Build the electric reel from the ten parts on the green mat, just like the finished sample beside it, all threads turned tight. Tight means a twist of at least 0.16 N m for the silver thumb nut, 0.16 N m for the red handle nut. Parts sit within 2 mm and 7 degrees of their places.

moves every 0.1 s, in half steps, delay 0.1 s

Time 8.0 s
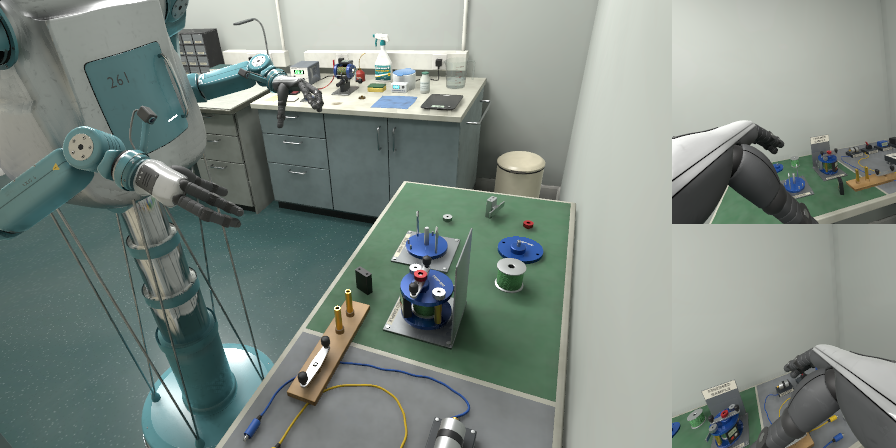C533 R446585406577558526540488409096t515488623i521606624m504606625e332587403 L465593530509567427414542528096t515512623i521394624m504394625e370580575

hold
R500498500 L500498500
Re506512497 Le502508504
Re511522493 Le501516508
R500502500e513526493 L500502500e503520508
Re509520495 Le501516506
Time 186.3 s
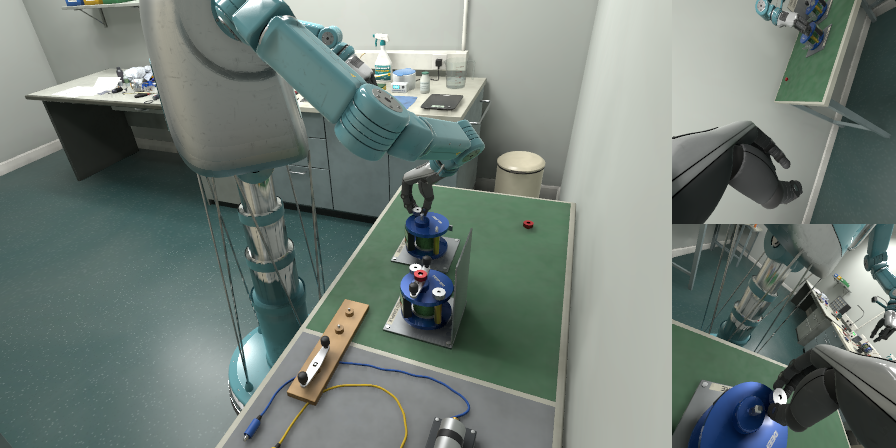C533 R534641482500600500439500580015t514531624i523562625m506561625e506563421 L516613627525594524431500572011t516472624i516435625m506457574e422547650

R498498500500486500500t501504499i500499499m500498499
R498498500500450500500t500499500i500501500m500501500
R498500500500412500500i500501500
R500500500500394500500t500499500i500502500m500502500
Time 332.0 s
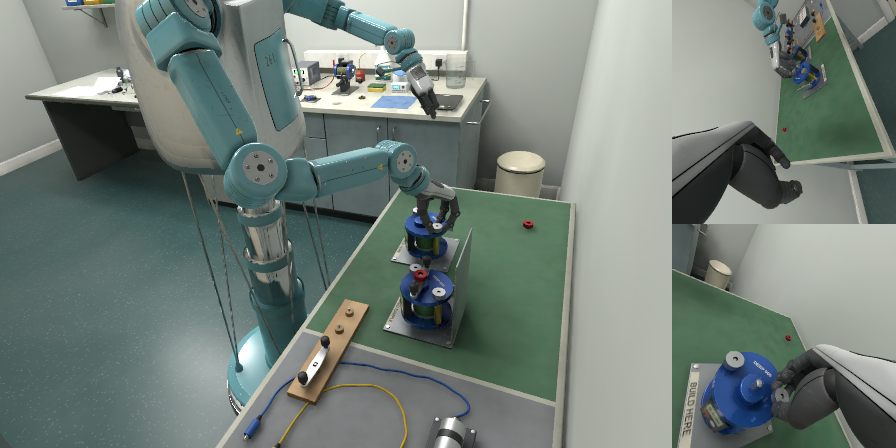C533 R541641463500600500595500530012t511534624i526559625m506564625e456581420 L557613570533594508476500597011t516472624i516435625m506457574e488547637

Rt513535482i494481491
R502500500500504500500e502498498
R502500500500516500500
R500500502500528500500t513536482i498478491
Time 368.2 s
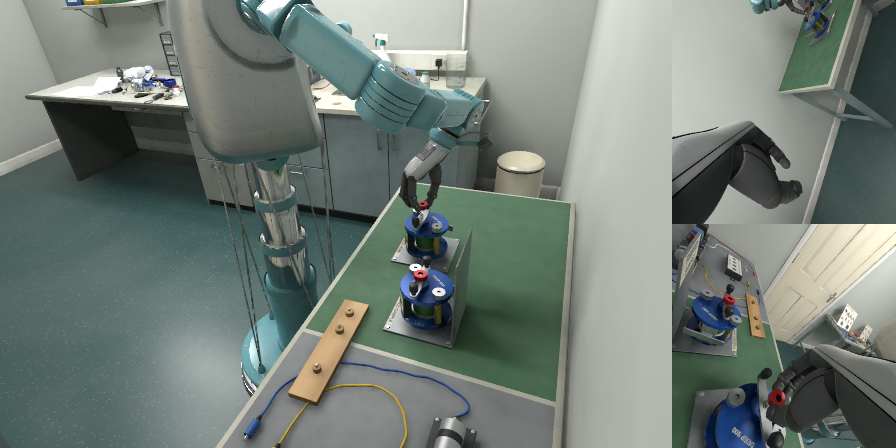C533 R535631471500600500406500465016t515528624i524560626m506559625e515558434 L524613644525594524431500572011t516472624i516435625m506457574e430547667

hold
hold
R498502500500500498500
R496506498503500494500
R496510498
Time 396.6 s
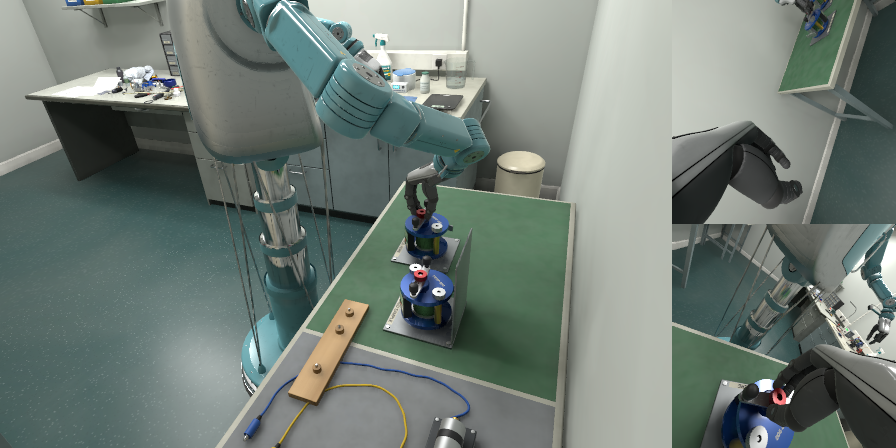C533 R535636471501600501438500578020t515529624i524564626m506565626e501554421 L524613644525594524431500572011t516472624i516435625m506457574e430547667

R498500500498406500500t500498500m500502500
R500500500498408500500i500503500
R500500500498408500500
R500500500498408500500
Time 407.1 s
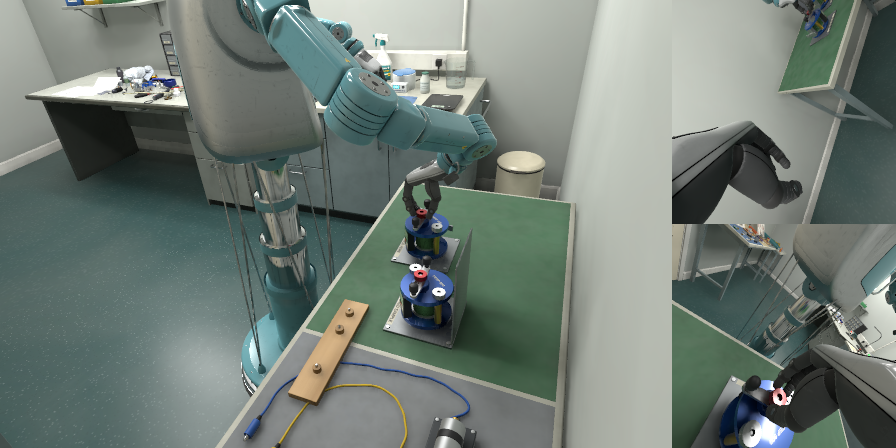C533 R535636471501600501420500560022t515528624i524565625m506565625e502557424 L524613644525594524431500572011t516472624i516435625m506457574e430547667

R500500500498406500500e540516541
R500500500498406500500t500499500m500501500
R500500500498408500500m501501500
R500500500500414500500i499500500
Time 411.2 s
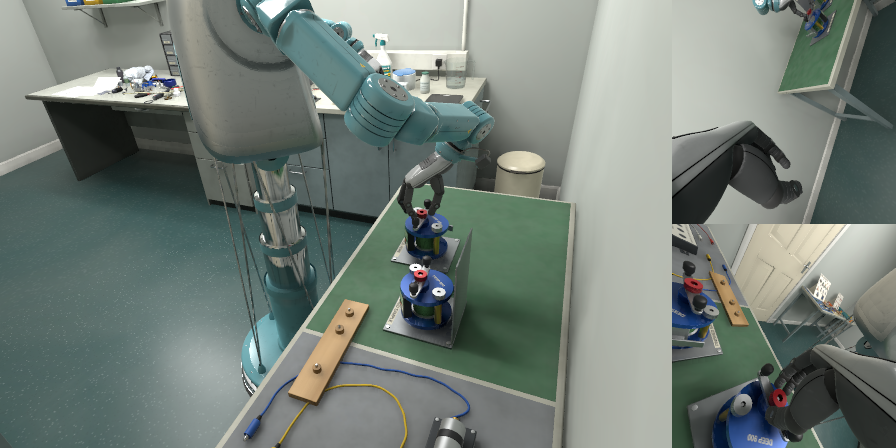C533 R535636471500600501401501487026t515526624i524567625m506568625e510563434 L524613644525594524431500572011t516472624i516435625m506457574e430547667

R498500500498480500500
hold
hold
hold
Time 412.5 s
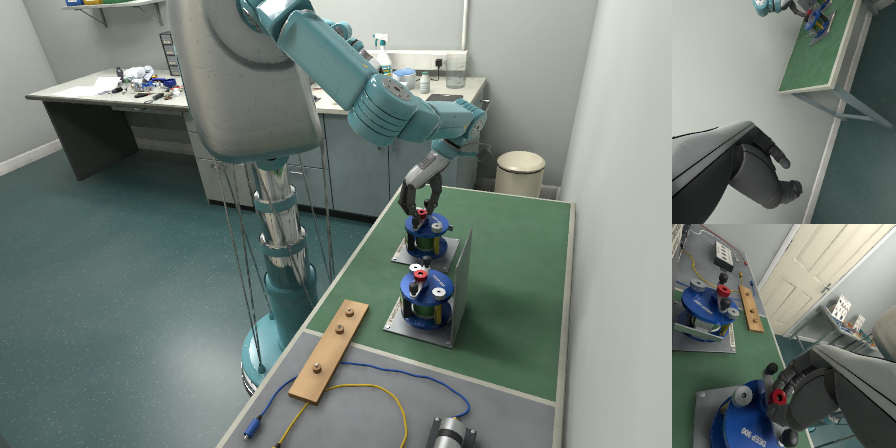C533 R535636471501600500402501478017t515530624i524562625m506563625e511563436 L524613644525594524431500572011t516472624i516435625m506457574e430547667

R498500500502608500500t502513496i499492498m500494498
R498500500500610500500t502515496i499491498m500493498
R500500500500610502500
R500500500502610500500t503516495
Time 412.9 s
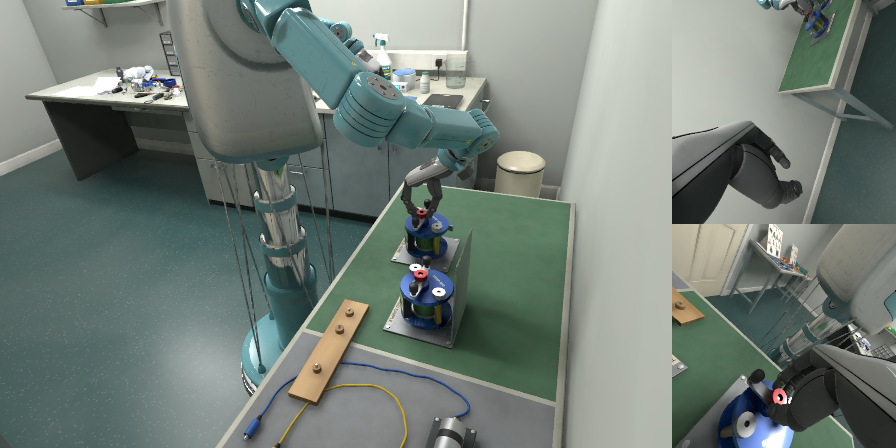C533 R535636471500600500415500553015t514531624i524561625m507562625e505560428 L524613644525594524431500572011t516472624i516435625m506457574e430547667

R500500500502612500500
R500500500502604500500e461436451
R500500500500566500500
hold
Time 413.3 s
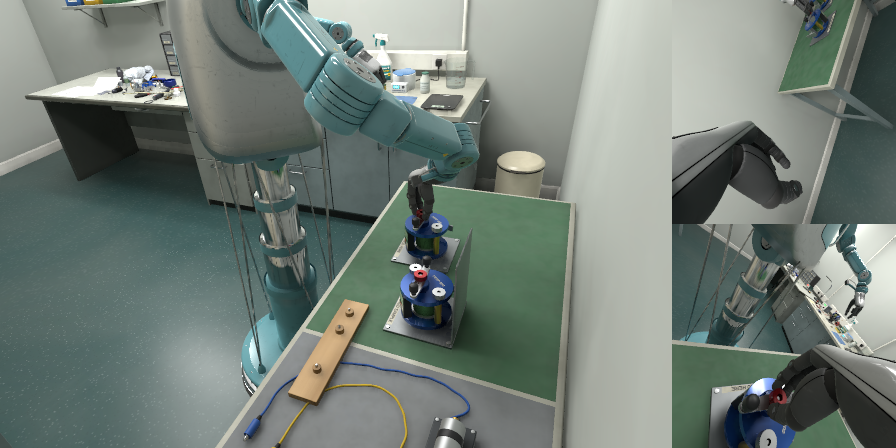C533 R535636471500600500475500597015t514531624i525561626m507562625e496550417 L524613644525594524431500572011t516472624i516435625m506457574e430547667

hold
Rt503510497i498494498m499495498
Rt502508498i499496498m500497498
R500500500500496498500t501503499i500498499m500499499
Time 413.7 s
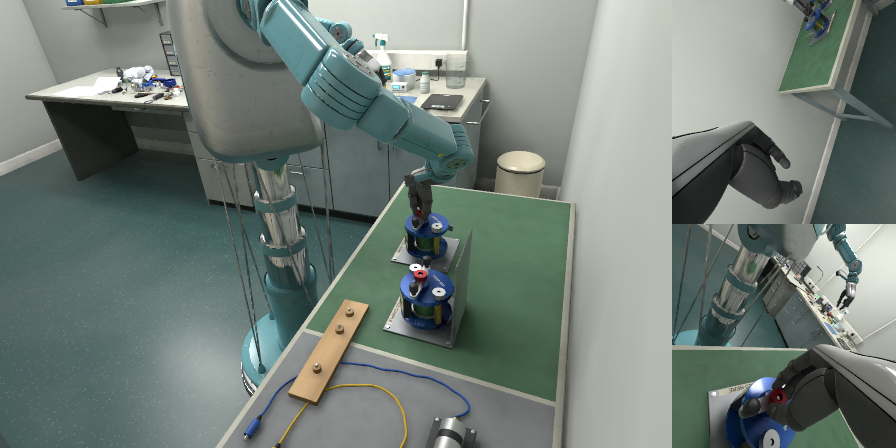C533 R535636471500600500479500598016t515531624i524561626m506562625e495547416 L524613644525594524431500572011t516472624i516435625m506457574e430547667

R500500500500486500500t499500500i501500500m500501500
R500500500500456500500t500499500i500501500m500501500
R500500500500426500500t500498500i500502500m500502500
R500500500500412500500t500498500i500503500m500502500
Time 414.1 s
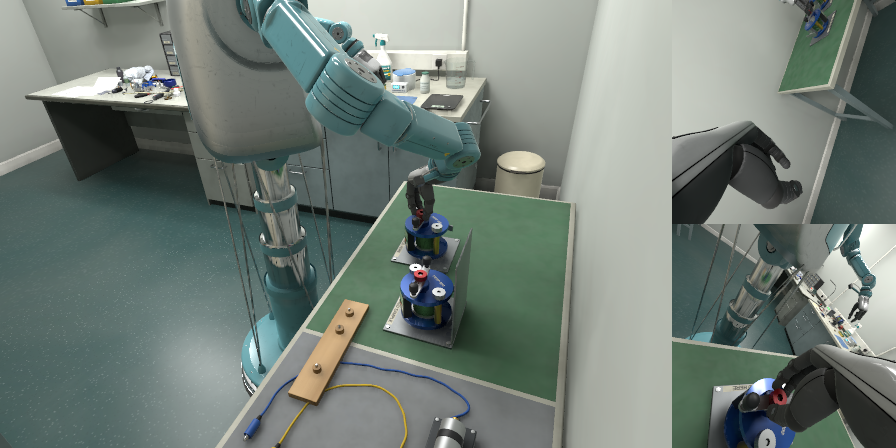C533 R535636471500600501458500591019t515529624i525563626m506564625e496550417 L524613644525594524431500572011t516472624i516435625m506457574e430547667

R500500500498408500500t500496500i500504500m500504500
R500500500498408500500t500497500m500503500
R500498500498408500500t500499500i499503500
R500498500500408500500
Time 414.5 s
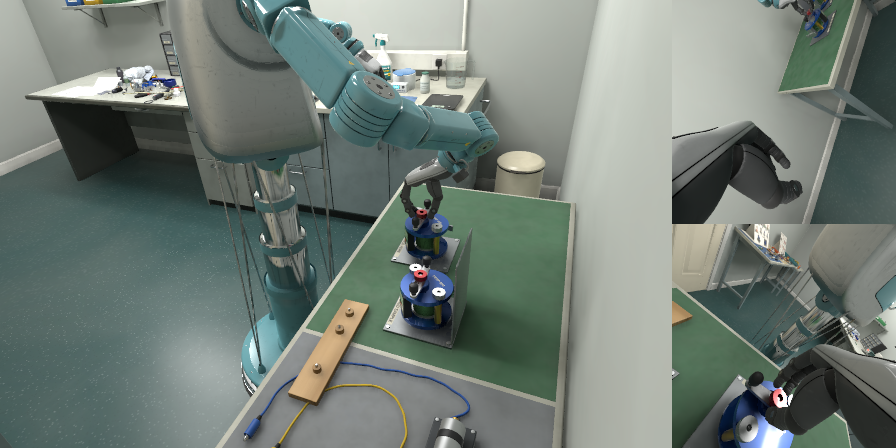C533 R535636471500600501411500545026t515526624i525567626m506567625e504559427 L524613644525594524431500572011t516472624i516435625m506457574e430547667

R502500500500408500500
R500500502498408500500
R500500502498414500500
R500500502500446500500
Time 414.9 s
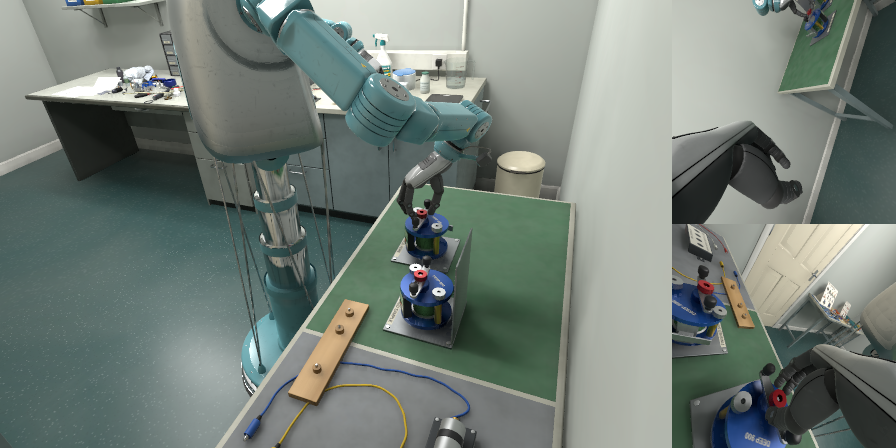C533 R535636471500600501402500479027t515526624i524568626m506568625e510563435 L524613644525594524431500572011t516472624i516435625m506457574e430547667

hold
hold
hold
Rt500505500i500494500m500496500
R500502500
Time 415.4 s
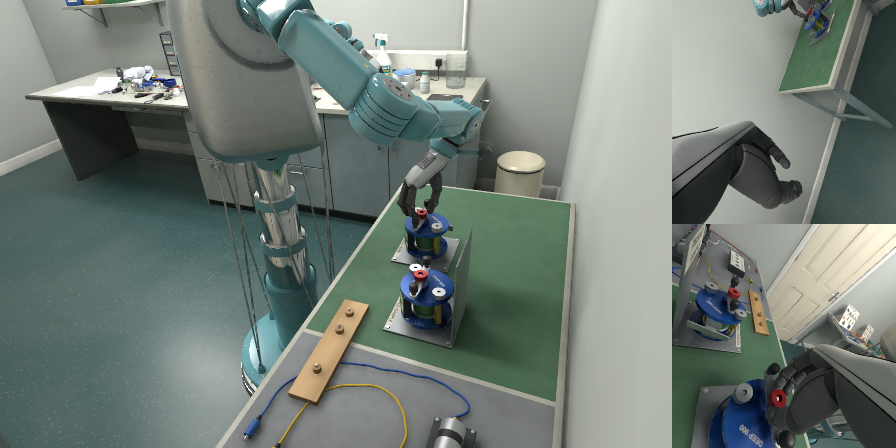C533 R535636471500600501407500464027t515526624i524568626m506568625e512563436 L524613644525594524431500572011t516472624i516435625m506457574e430547667

R500502500500502500500i500494499m500496500
R500502500500506500500t500499500m500496500
R500500500500512500500t501505498i499497499m500499499
R500500500500522500500t502512497i499495499m500497499
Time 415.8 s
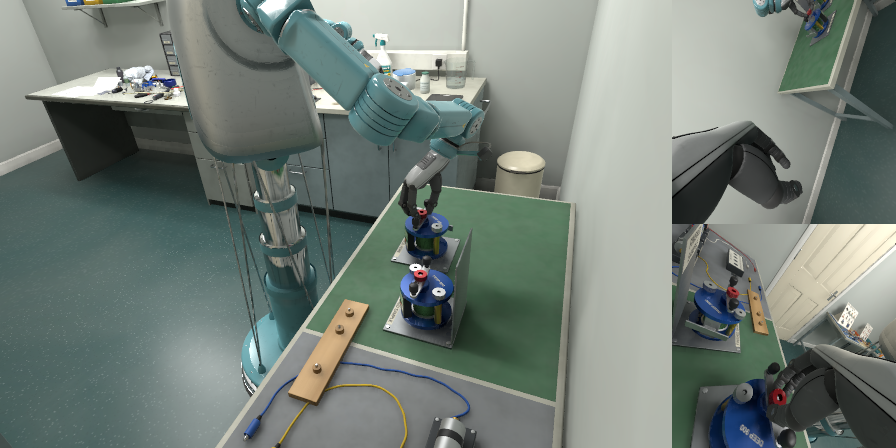C533 R535636471500600501406500466019t515529624i524562625m506563625e512563436 L524613644525594524431500572011t516472624i516435625m506457574e430547667

R500500500500556500500t502517495i498492498m500495497
R498500500500590500500m499494498
R498500498500608500500t502515495i498491497e470482458
R498500500500610500500m500494498
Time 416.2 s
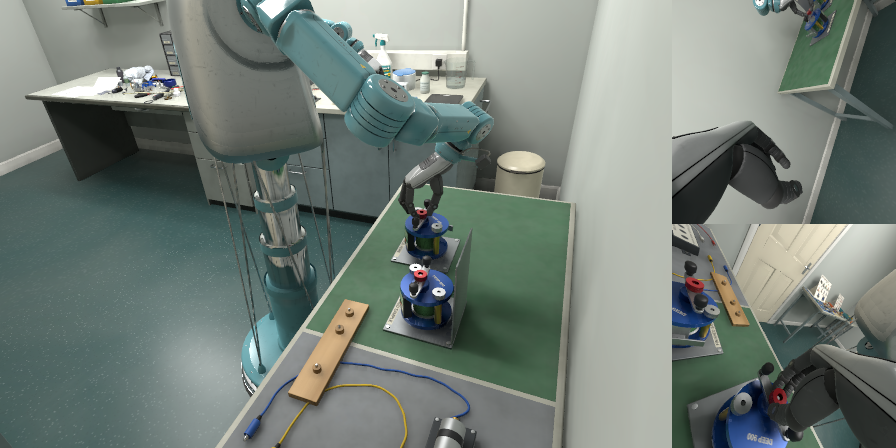C533 R535636471500600500400500505016t514531624i524562625m506562624e509563433 L524613644525594524431500572011t516472624i516435625m506457574e430547667

R498500500500610500500
R500500500502612500500
R500500500502612500500
R500500500502604500500
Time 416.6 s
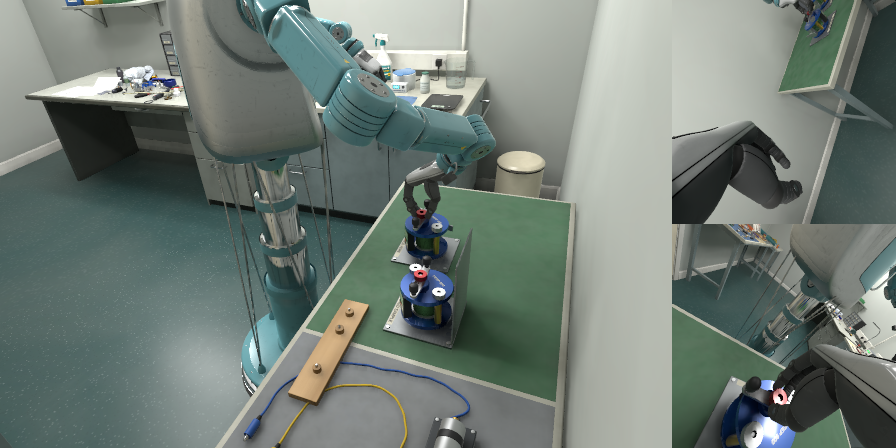C533 R535636471500600500435500576015t514531624i524561625m507562624e500556422 L524613644525594524431500572011t516472624i516435625m506457574e430547667

R500500500500564500500
R500500500500524498500
Rt503513497i499493498m499495498
Rt503510498i499495499m499496499
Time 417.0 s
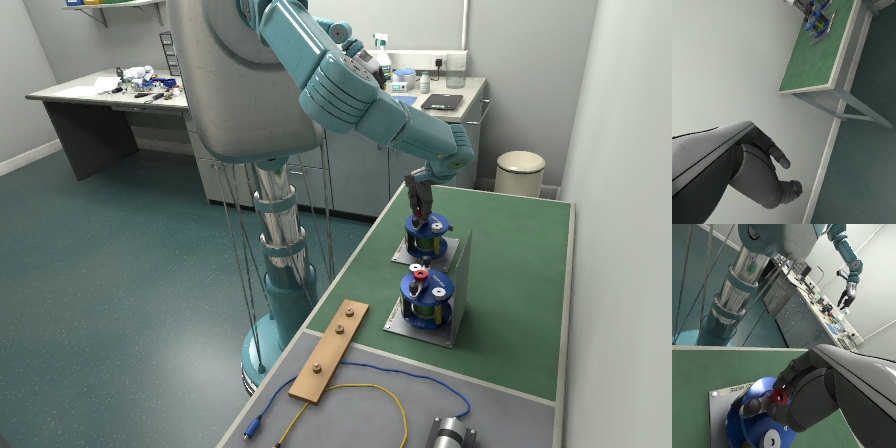C533 R535636471500600500479500598015t514531623i524561625m507562625e494548416 L524613644525594524431500572011t516472624i516435625m506457574e430547667

R500500500500498500500t502508498i499496499m500497499
R500500500500496500500t500503499i500498499m501499499
R500500500500486500500t499500500i500500499m501500500
R500500500500456500500t500499500i500501500m500501500
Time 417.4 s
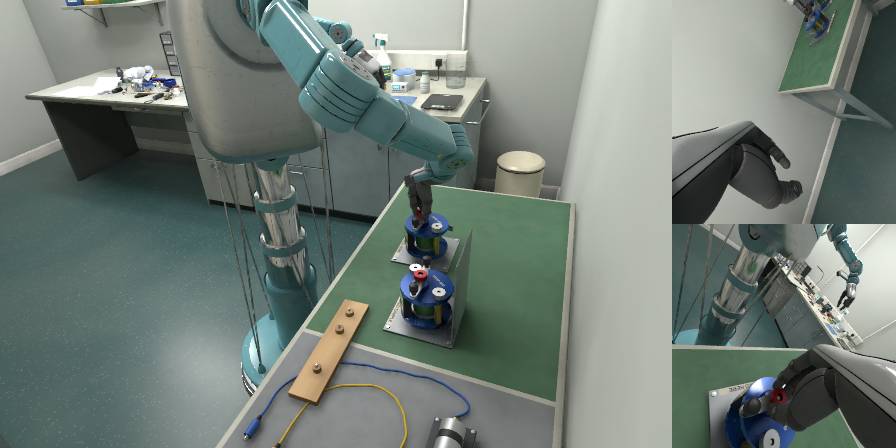C533 R535636471500600500478500598017t514531624i524562625m506563625e494548416 L524613644525594524431500572011t516472624i516435625m506457574e430547667

R500500500500426500500t500498500i499502500m500502500e532540534
R500500500500412500500t500498500i500502500m500502500
R502498500498408500500i500502500m500502500
R500500502498408500500i500502500
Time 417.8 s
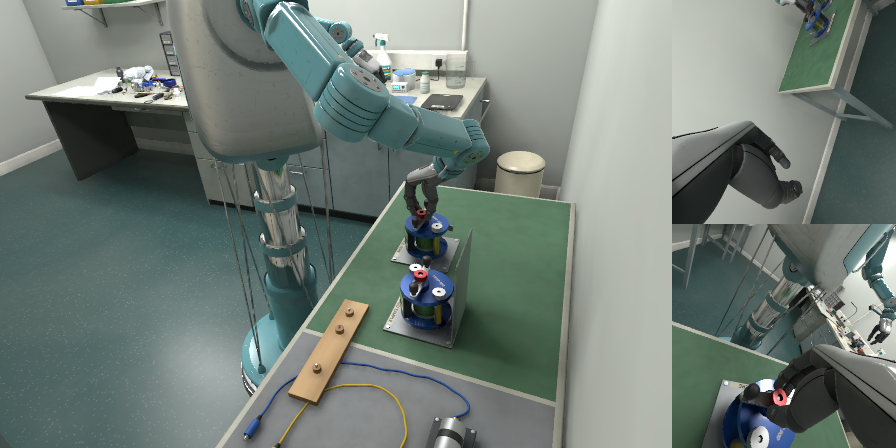C533 R535636471501600501437500578021t514528624i524564625m507565625e500555422 L524613644525594524431500572011t516472624i516435625m506457574e430547667

R500500502498408500500t500499500i500502500m500502500
R500500500498408500500t501498500i500502500
R500500500498408500500
R500500500500408500500
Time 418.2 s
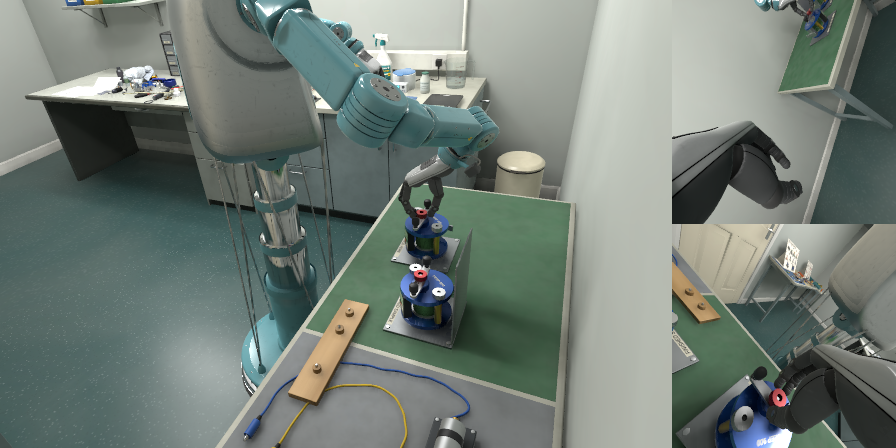C533 R535636471501600501402500521025t514527624i524567625m507567625e508562431 L524613644525594524431500572011t516472624i516435625m506457574e430547667

R500500500500414500500e526500523
R500500500498446500500
hold
R498500500500498500500
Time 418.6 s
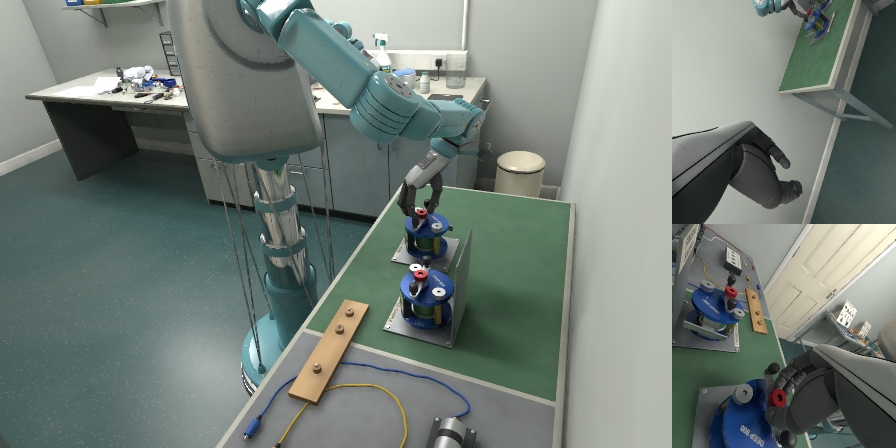C533 R535636471500600500406501465026t515526624i524567625m507568625e512562436 L524613644525594524431500572011t516472624i516435625m506457574e430547667

hold
hold
R500500500500502500500t500503500i500498500m500498500
Rt500505500i500495500m500496500
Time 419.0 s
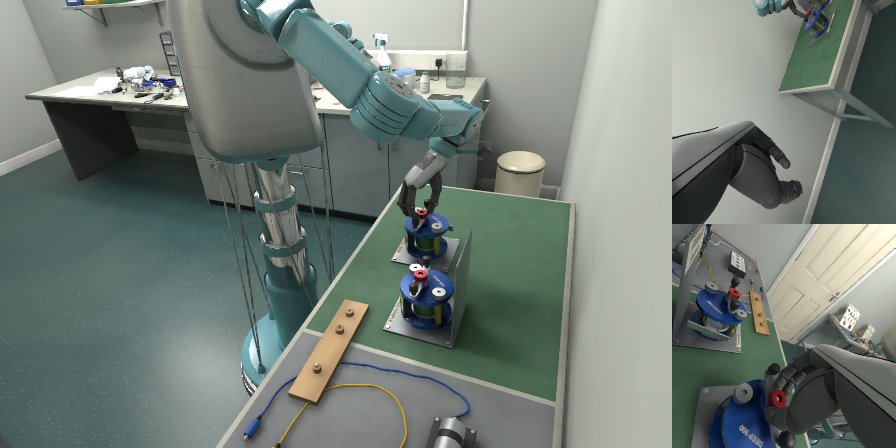C533 R535636471500600500407501464026t515526624i524567625m507568625e512562436 L524613644525594524431500572011t516472624i516435625m506457574e430547667

R500502500500504500500m500496500
R500502500500506500500t500499500i500495500m500496500
R500502500500510500500t500501500i499500500m499500500
R500502500500522500500t501508498i499498499m500498499
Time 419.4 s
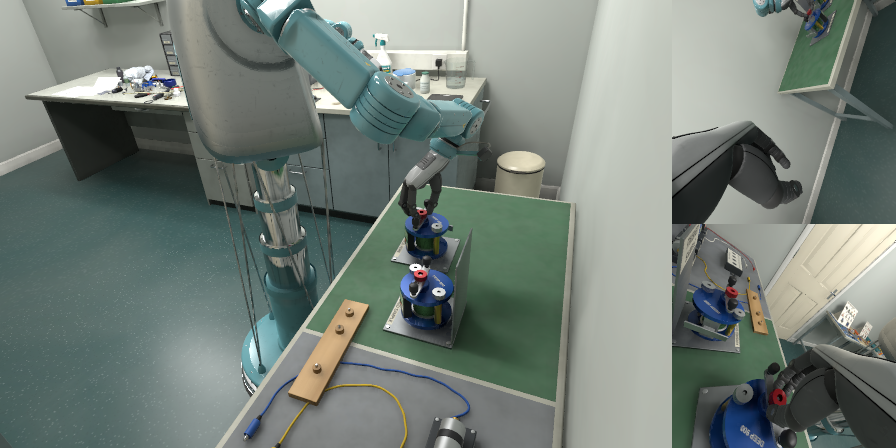C533 R535636471500600500406501467019t515528624i524562625m507563625e512562436 L524613644525594524431500572011t516472624i516435625m506457574e430547667

R500500500500556500500t502514496i499495498m500495498
R500500500500590500500t502514496i499494498
R498500500502608500500
R498500500502612500500t502514496i499492498m499493498
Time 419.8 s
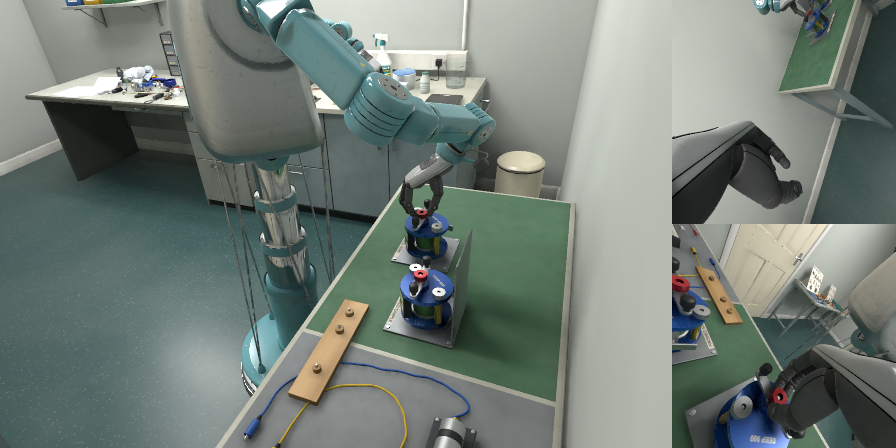C533 R535636471501600500401501514016t515531624i523562625m507563625e510562433 L524613644525594524431500572011t516472624i516435625m506457574e430547667

R498500500502612500500t502515496e458466447
R500500500502610500500
R500500500502610500500t502516495
R500500500502604500500
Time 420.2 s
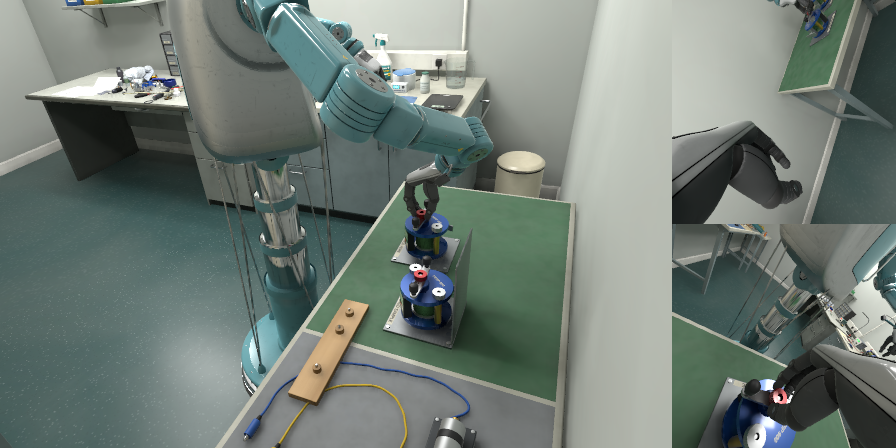C533 R535636471500600500443500582015t514531624i524562625m506562625e501555422 L524613644525594524431500572011t516472624i516435625m506457574e430547667

R500500500500566500500
R500500500500524500500
hold
hold
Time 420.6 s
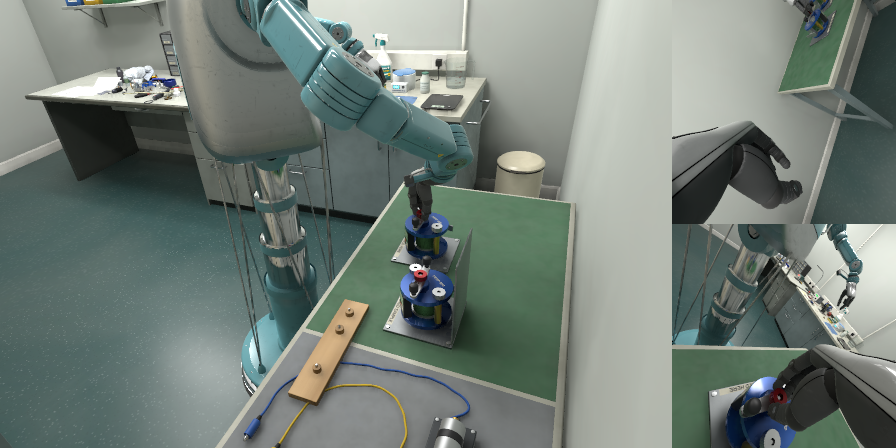C533 R535636471500600500479500598015t514532624i524562625m506562625e495547416 L524613644525594524431500572011t516472624i516435625m506457574e430547667

R500498502500496500500t502511497i499494498m500495498
R500498502500486500500t501504499i500498499m500498499
R500498500500456500500t500499500i500501500m500501500
R500500500500426500500i500501500
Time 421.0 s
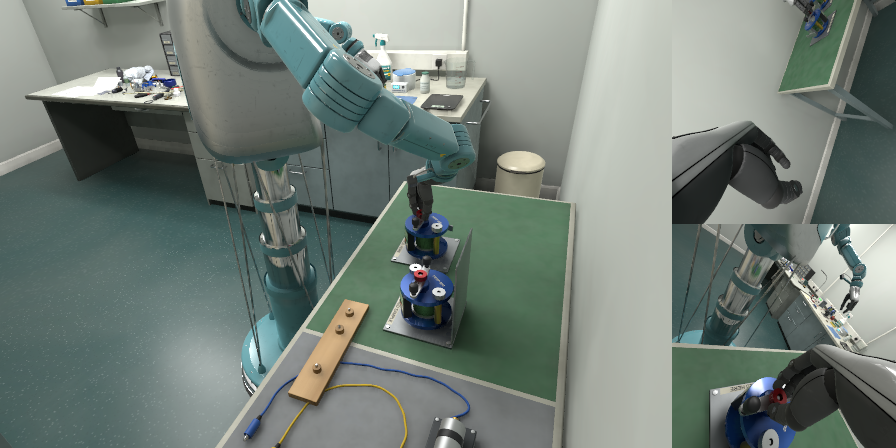C533 R535636471500600500471500596017t515531624i524563625m506563625e495548416 L524613644525594524431500572011t516472624i516435625m506457574e430547667

R500500500500412500500t499499500i500502500m500502500
R500500500500408500500t499498500i500502500m500503500
R500500502498408500500t499497500i500503500m500503500e545528545
R500500502498408500500
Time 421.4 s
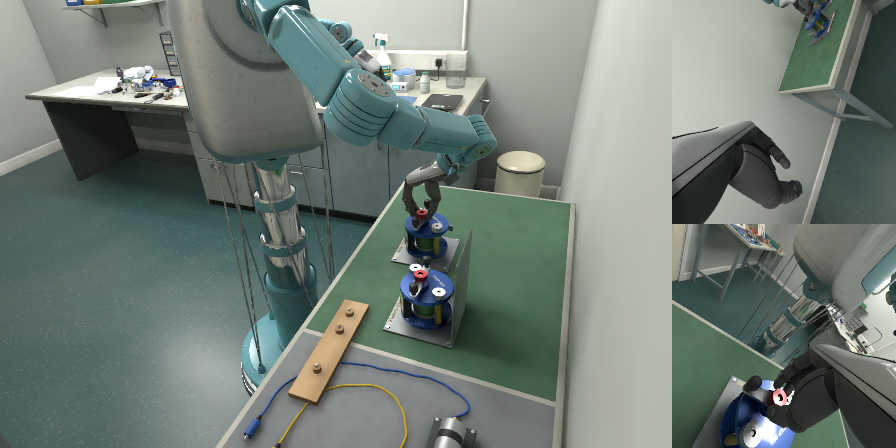C533 R535636471500600501420500560022t514528624i524565625m506566625e502557424 L524613644525594524431500572011t516472624i516435625m506457574e430547667

R500500500498408500500
R500500500498408500500t501499500i500501500m500501500
R500500500500408500500
R500500500500414500500i500501500
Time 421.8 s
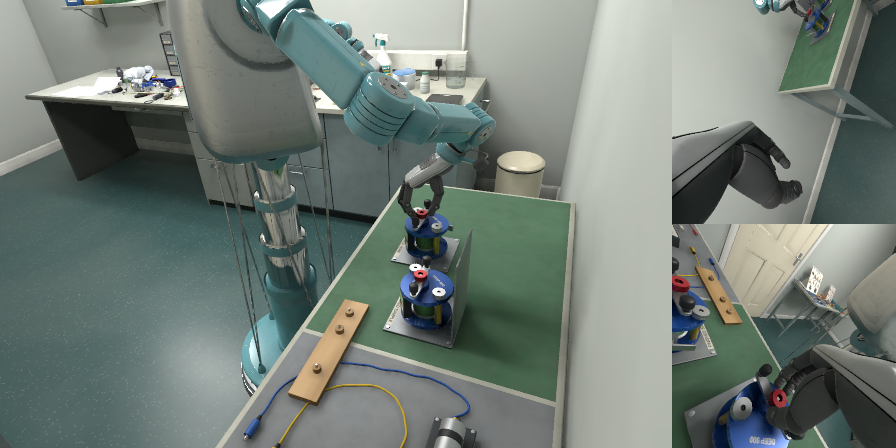C533 R535636471500600501400500496025t514527624i524567625m506567625e510561433 L524613644525594524431500572011t516472624i516435625m506457574e430547667

R500498500498446500500
hold
R500500500500498500500
R500502500
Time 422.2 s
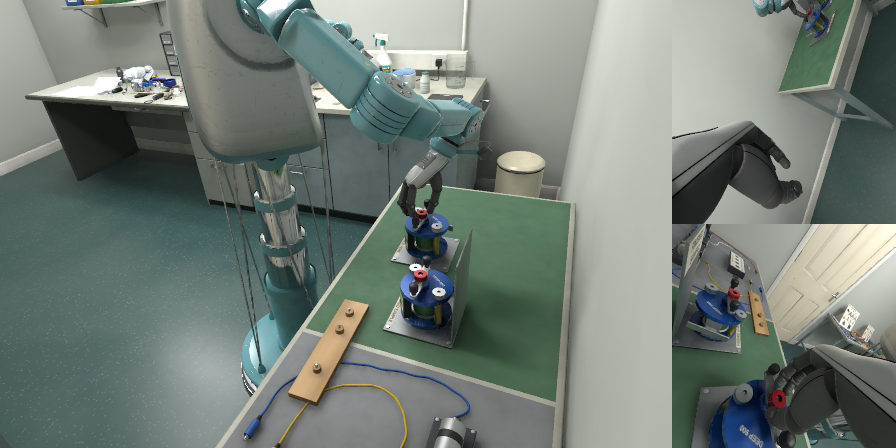C533 R535636471500600500407500464026t515526624i524568625m506568625e512562436 L524613644525594524431500572011t516472624i516435625m506457574e430547667

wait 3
Rt500505500i500495500m501494500
R500500500500502500500t500510500i500489500m501489500
Rt501506499i499497499m500497499
R500502500500506500500t502514496i498495498m499495497
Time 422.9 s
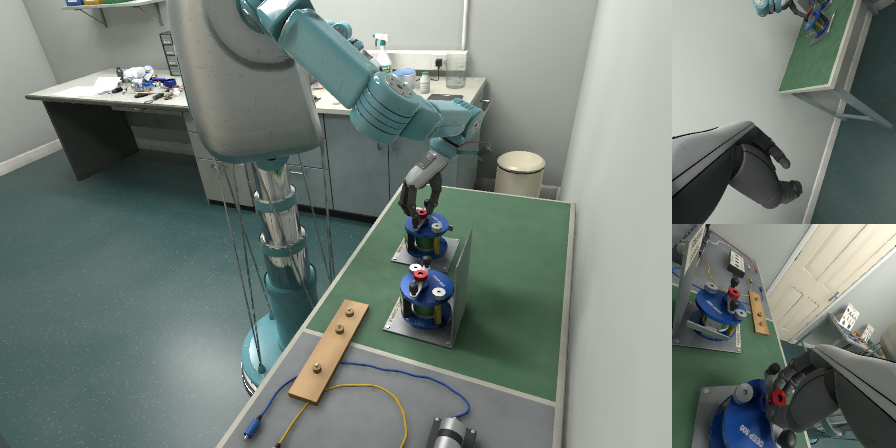C533 R535636471500600500407500465018t515530624i524563626m507563626e512562436 L524613644525594524431500572011t516472624i516435625m506457574e430547667

R500502500500512500500t503524491i498492496m499491494
R498502500500520500500t503525490i498490496m499489494
R498500500500548500500t502518494i499492498m500491497
R498500500500578500500t502519493i499491498m500491497
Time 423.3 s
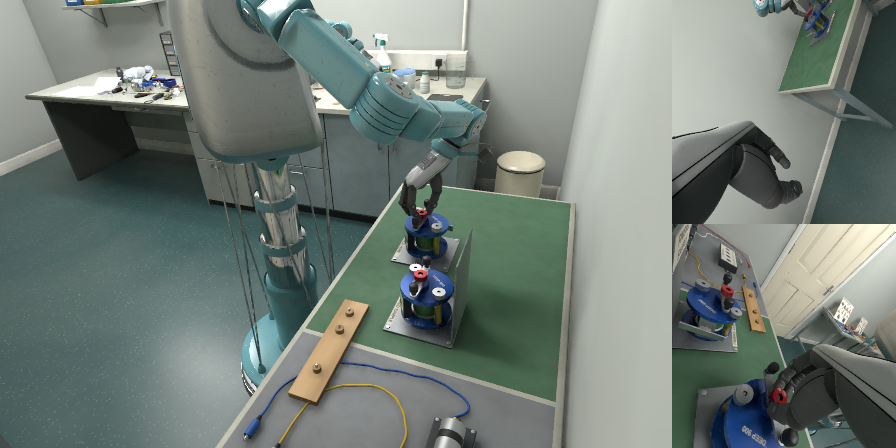C533 R535636471500600500404500473015t515532624i524562624m506562624e512562436 L524613644525594524431500572011t516472624i516435625m506457574e430547667

R498500500502592500500t502522492i499490497m500490496
R498500500502594500500t502525490i498489496m499488495
R498502500500596500500
R498500502500590502500
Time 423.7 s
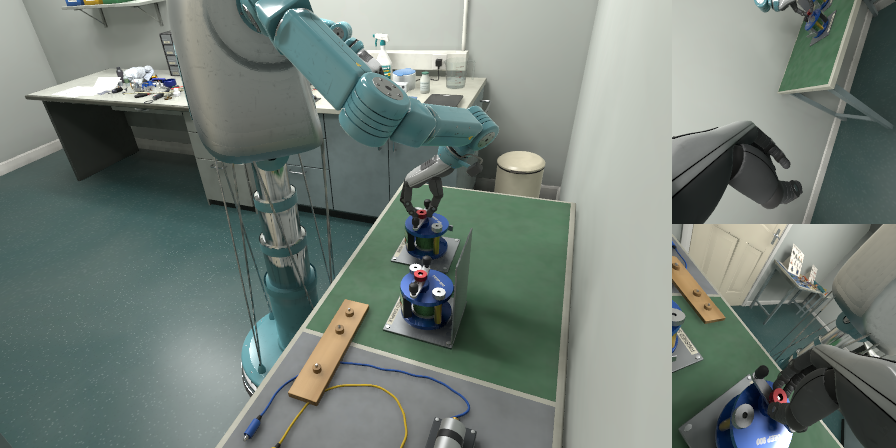C533 R535636471501600500406501533015t515532624i524561625m506562625e507560430 L524613644525594524431500572011t516472624i516435625m506457574e430547667

R500500502502556500500
R500500502502520500500
hold
hold
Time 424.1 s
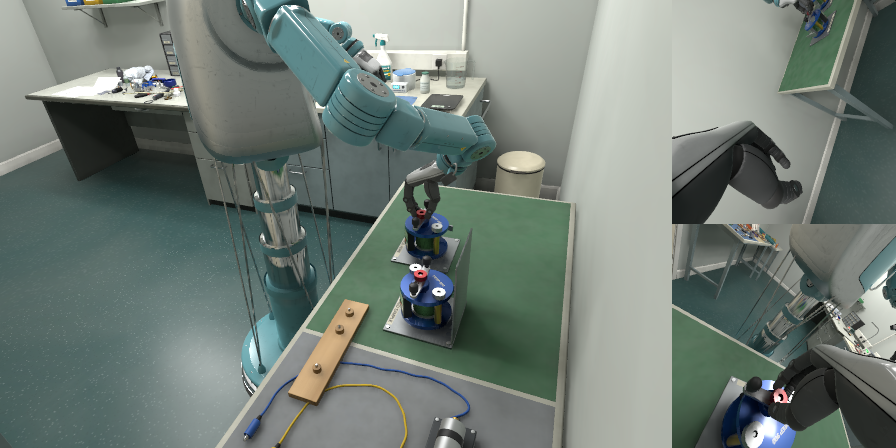C533 R535636470500600500428500570014t514532624i524561625m505562625e501557424 L524613644525594524431500572011t516472624i516435625m506457574e430547667

R500500502500532500500
R500500502500564500500e476464467
R500500502500578498500
R500500502500576498500t502518494i499493498m500492497
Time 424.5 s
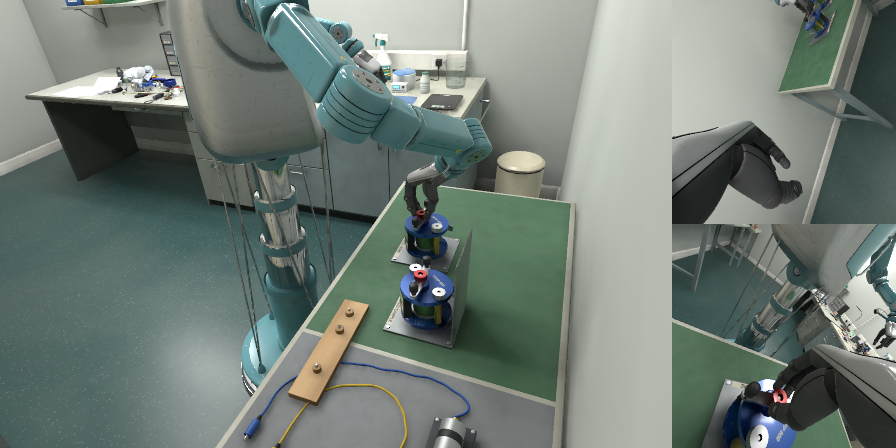C533 R535636471500600500446500584014t514532624i524561625m505562625e499554420 L524613644525594524431500572011t516472624i516435625m506457574e430547667

R502500502502548500500t502517494
hold
Rt503519494
R502500500500500498500t503521492i498492497m500490495
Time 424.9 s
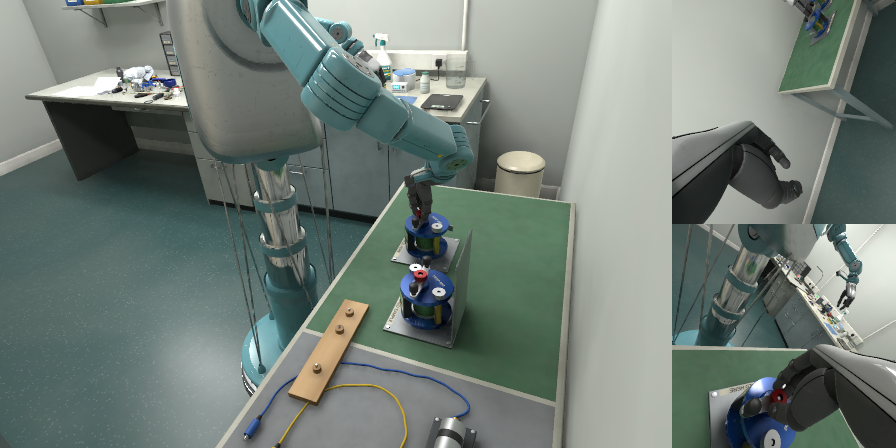C533 R535636471500600500479500598015t514532624i524561625m506562625e495547416 L524613644525594524431500572011t516472624i516435625m506457574e430547667

Rt504524491i498490497m500489495
Rt504525490m500488495
Rt503519493i498492497m500491496
R502500502500498500500t501506498i499497499m500497499
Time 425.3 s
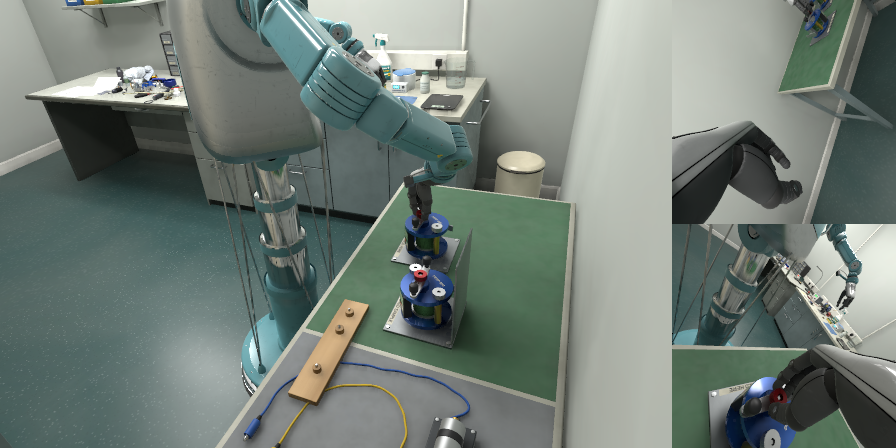C533 R535636471500600501479500598014t514532624i524561625m506562625e495547416 L524613644525594524431500572011t516472624i516435625m506457574e430547667

R502500502500494500500t500499500i500501500m499500500
R502500500500484500500t500499500m500501500
R502500500500468500500t500499500i500502500m500502500
R500500500498436500500t500498500i500502500m500503500
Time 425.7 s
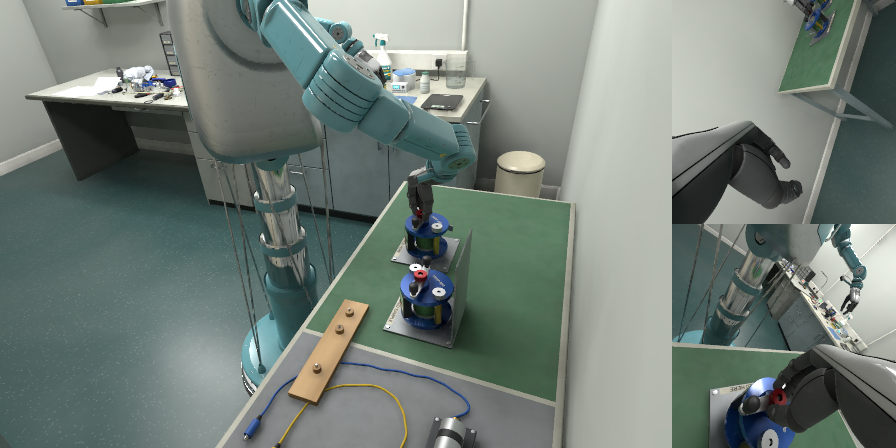C533 R535636471500600501471499596019t514530624i524563625m506563625e495548416 L524613644525594524431500572011t516472624i516435625m506457574e430547667

R500500500498408500500t500498500i500503500m500503500
R500500500500394500500
R500500500500392500500t500498500
R500500500498390500500t501498500i500501500m500501500
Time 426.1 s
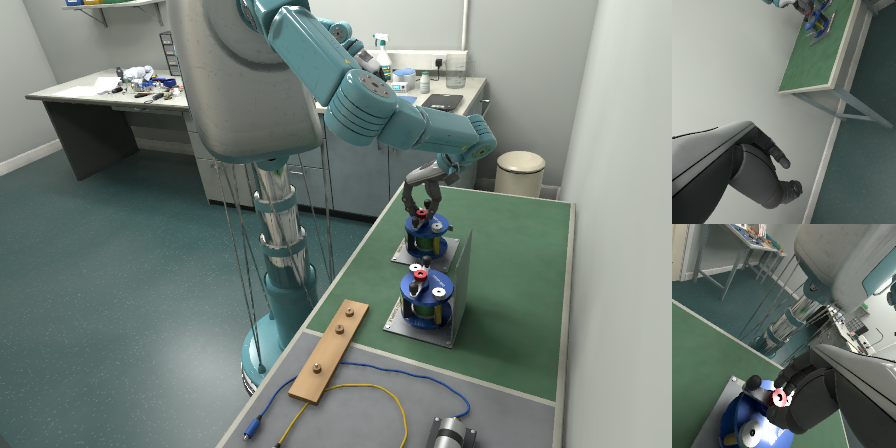C533 R535636471500600501419500558024t514528624i524566625m506566625e502558424 L524613644525594524431500572011t516472624i516435625m506457574e430547667

R500500500498390500500i500501500
R500500500498392500500i500501500
R500500500498398500500
R500498500498436500500m501501500
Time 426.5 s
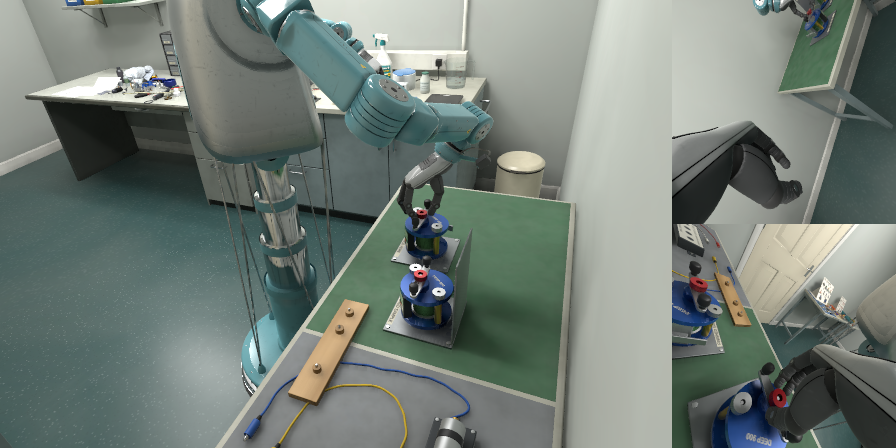C533 R535636471500600501401500483026t515526624i524567625m506567625e510563434 L524613644525594524431500572011t516472624i516435625m506457574e430547667

R500498500498476500500
hold
hold
R500502500500502500500t500501500i500498500m500498500
Rt500507500i500493500m500492500
